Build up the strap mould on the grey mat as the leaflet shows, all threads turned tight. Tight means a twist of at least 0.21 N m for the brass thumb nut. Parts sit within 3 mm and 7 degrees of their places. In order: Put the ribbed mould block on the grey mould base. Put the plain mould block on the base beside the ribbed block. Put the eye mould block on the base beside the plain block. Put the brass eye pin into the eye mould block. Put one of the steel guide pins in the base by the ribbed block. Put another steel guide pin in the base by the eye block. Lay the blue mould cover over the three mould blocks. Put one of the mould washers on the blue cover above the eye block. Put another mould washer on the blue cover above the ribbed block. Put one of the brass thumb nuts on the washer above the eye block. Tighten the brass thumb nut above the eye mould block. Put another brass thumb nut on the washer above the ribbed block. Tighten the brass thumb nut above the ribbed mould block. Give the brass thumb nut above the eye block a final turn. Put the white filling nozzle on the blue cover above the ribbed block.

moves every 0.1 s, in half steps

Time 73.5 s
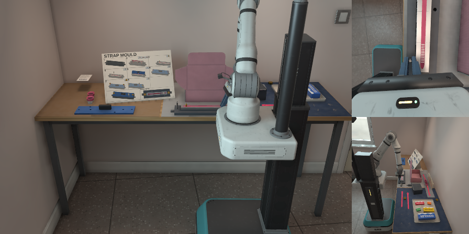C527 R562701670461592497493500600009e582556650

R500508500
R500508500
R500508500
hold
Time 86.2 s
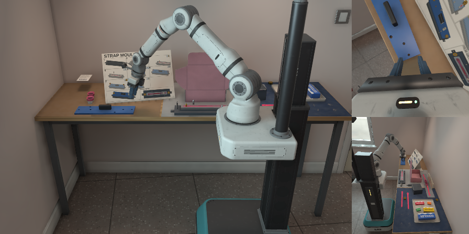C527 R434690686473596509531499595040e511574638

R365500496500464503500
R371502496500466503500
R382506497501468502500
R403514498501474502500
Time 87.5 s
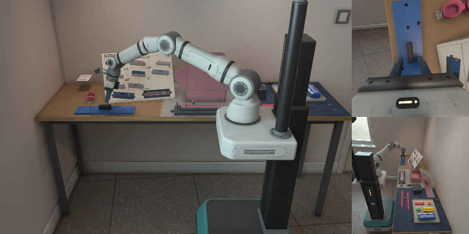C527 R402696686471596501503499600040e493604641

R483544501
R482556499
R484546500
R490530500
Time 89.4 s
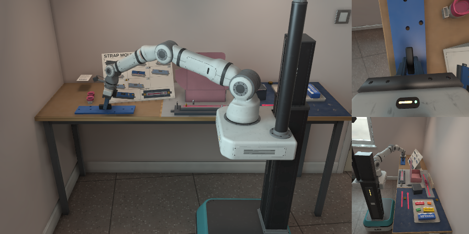C527 R398705686471596501504500600018e489615642

R529396497501534502500
R559396491501558502500
R591424483500572500500
R609454479500574500500
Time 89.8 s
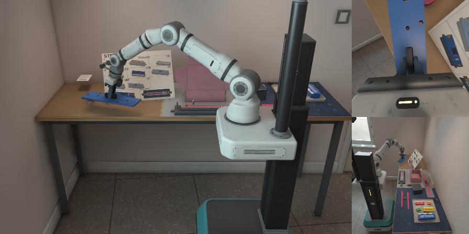C527 R410689684473595514543499590018e496591636

R619480476499574498500
R621484475499572498500
R622488473499572498500
R622488473500574500500
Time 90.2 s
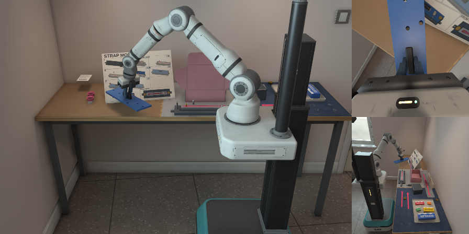C527 R434687679483595525582500557018e506574630

R621488472500574500500
R623488470500574500500
R623490470499574498500
R623490470499574498500
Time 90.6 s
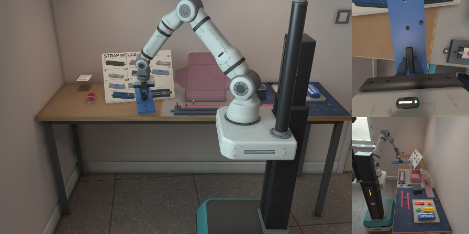C527 R458686673498595530600500509018e515563625

R621488469500574500500
R622488466500574500500
R623488465500574500500
R623490468499574498500
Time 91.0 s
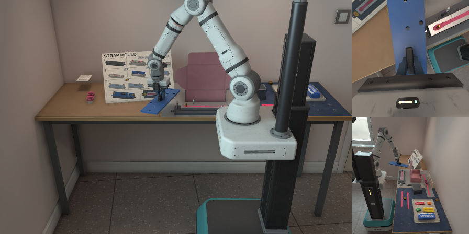C527 R482685666512596527591501458018e523556621

R622488473500574497500
R622488479502574499500
R622488486502574499500
R623490493500576500500
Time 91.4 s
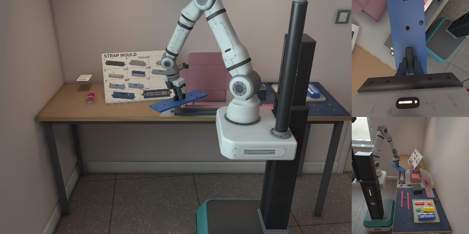C527 R506683662524596517558500418018e533551621

R623490503500576500500
R620490509500574500500
R617496511500570497500
R604504511500564497500
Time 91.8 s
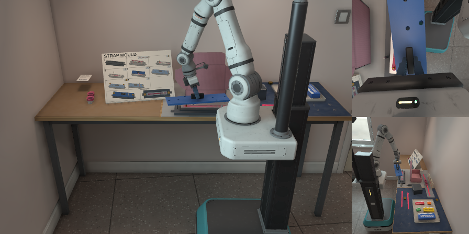C527 R530683663529596503510500401018e544547624

R573518508499542498500
R538528505
R514524502
R504512502500500497500
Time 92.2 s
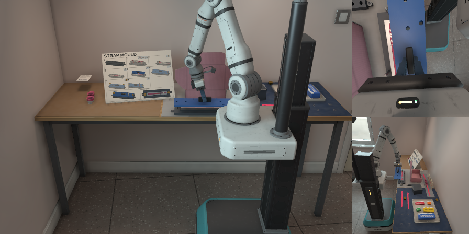C527 R537688664529596499498500400018e546549630

hold
R500496500
hold
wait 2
R501498520
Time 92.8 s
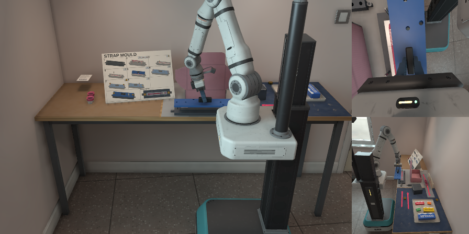C527 R538689664529596499497500400018e545550631

R501500543
R501504558502500499500
R500504557
R501502548
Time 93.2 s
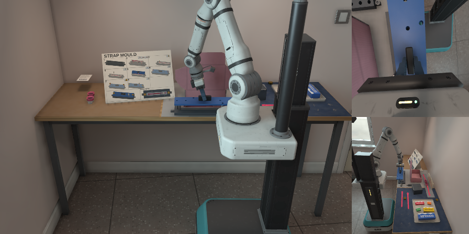C527 R538690674530595500497501400018e545552637

R500500541
R500498526
hold
hold
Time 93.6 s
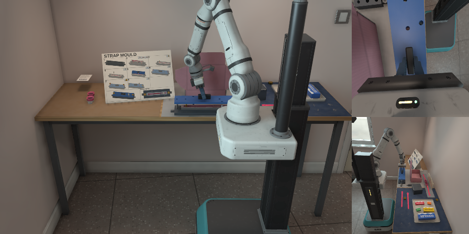C527 R538691680530595500497501400018e545554640

hold
R500494500
hold
R500498500
R500504500
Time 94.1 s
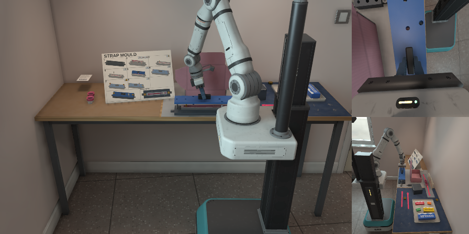C527 R538691680530595500497501400018e545554640

R500506500
R500504500
R500502500
R500502500
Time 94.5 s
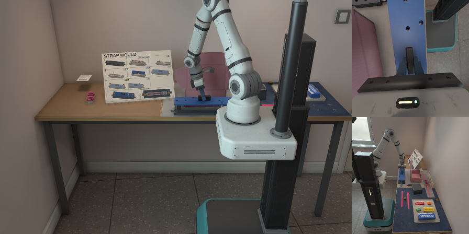C527 R538693680530595500497501400018e544555641

R500504500
R500504497
R500506497
R499504498
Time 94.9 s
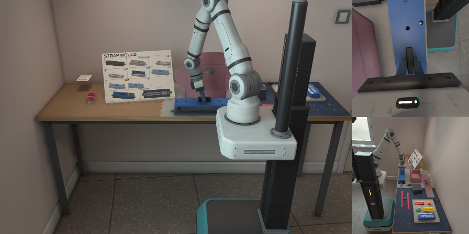C527 R538695679530595500497501400018e543556643

R500506500
R500506500
R500506500
R500504500
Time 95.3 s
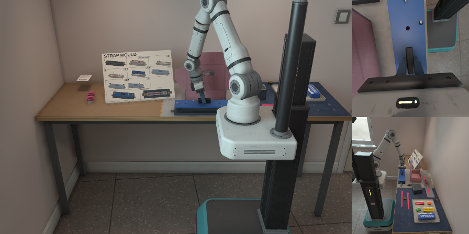C527 R538697679530595500497501400018e542558644

R500504500
R500506500
R500506500
R500504500
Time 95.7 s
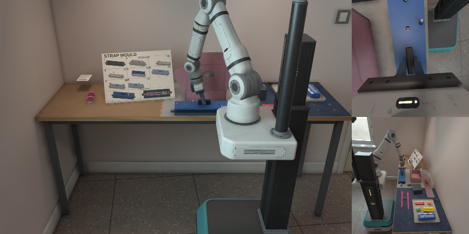C527 R538699680530595500497501400018e541559646

R499502498
hold
hold
R500496500
hold
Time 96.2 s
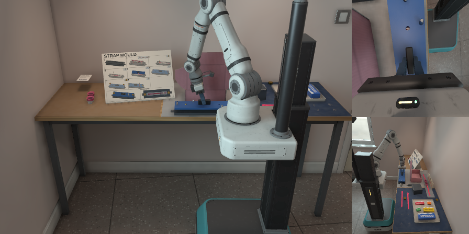C527 R538699680530595500497501400018e541559646

hold
hold
R500494500
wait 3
R500500500500500500514
hold
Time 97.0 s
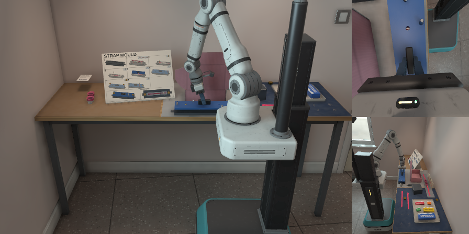C527 R538699680530595500497501400018e541559646

hold
hold
hold
hold
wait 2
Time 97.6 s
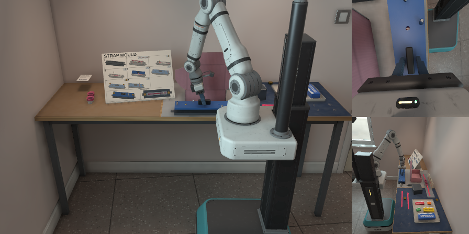C527 R538699680530595500497501400032e541559646

R500478500500490500500
R500460500500478500500
R498458501500456500500
R497472505500438500500
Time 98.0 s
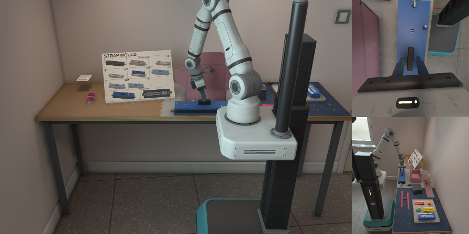C527 R538693680529595506518501402032e544555641

R492480509500428500500
R492482509500426500493
R490482510500426500500
R488484510500426497500
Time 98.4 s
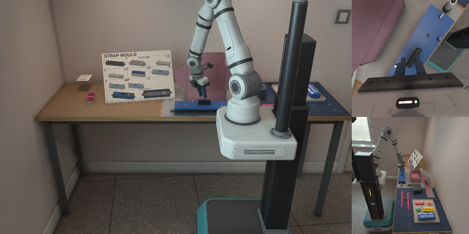C527 R536689682523595520564501423025e546551635

R485486510502426499500
R483488511500426500500
R482490512500426500500
R479490512500428500500
